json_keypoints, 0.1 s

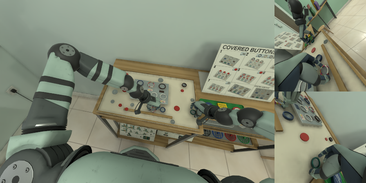R 422 -271 26, -1 0 -100, 96 29 -1, 27, tips 13 12 105, 13 66 106, 4 37 62, -8 34 55. L 399 -36 24, -1 -1 -100, -20 98 -1, 18, tips 13 -18 105, 13 -60 106, 5 -37 62, -8 -34 55. Base. Head 10 57. Camera 123 10 624, 53 10 -84, 17 -98 0
{"right": {"points": [422.9, -270.5, 145.7, 399.8, -277.6, 25.8, 444.7, -264.1, 25.5], "thumb": [12.8, 12.0, 104.5], "index": [13.0, 66.4, 105.5], "middle": [4.5, 36.6, 62.4], "ring": [-8.4, 34.1, 55.5]}, "left": {"points": [400.6, -34.9, 144.2, 395.0, -17.6, 24.1, 402.7, -54.4, 24.3], "thumb": [13.0, -18.2, 104.9], "index": [12.8, -60.1, 105.7], "middle": [5.4, -36.8, 62.1], "ring": [-8.4, -34.3, 55.5]}, "base": [0.0, 0.0, 0.000], "head": [0.174, 0.995]}

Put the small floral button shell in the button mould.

{"right": {"points": [422.9, -270.5, 145.9, 399.7, -277.8, 26.1, 444.9, -264.3, 25.8], "thumb": [12.9, 12.1, 104.5], "index": [12.5, 66.9, 105.5], "middle": [4.4, 36.6, 62.5], "ring": [-8.4, 34.4, 55.2]}, "left": {"points": [400.6, -34.9, 144.2, 396.6, -25.2, 24.1, 401.1, -46.7, 24.2], "thumb": [13.0, -24.2, 103.4], "index": [13.3, -54.2, 104.1], "middle": [5.4, -36.8, 61.1], "ring": [-8.4, -34.2, 54.5]}, "base": [-0.2, 0.1, 0.000]}
